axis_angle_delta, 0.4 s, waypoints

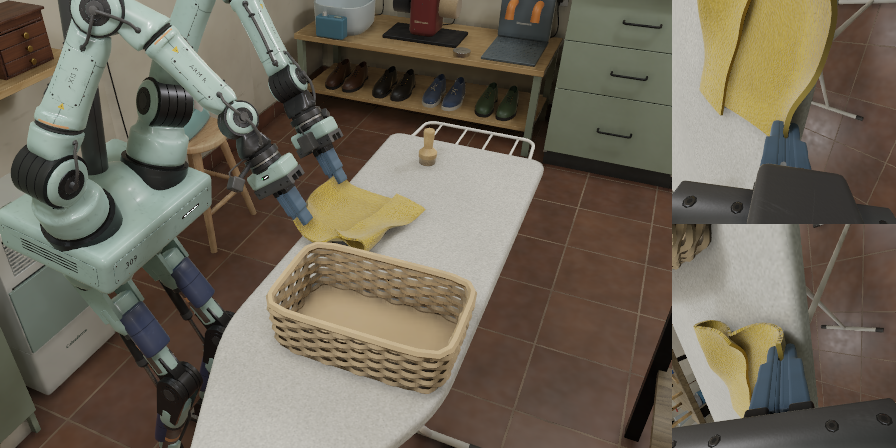R 380 15 912, 59 -3 -81, -81 -3 -59, 3. L 376 182 910, 58 -15 -80, -81 -3 -59, 3. Camera 900 -891 1632, -36 73 -58, 90 43 -2

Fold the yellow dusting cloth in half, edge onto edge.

right position: -0.3 0.0 1.0; rotation: -0.56 -0.79 -0.23 0.2; gripper: 0.0
left position: -0.2 0.2 1.0; gripper: 0.0
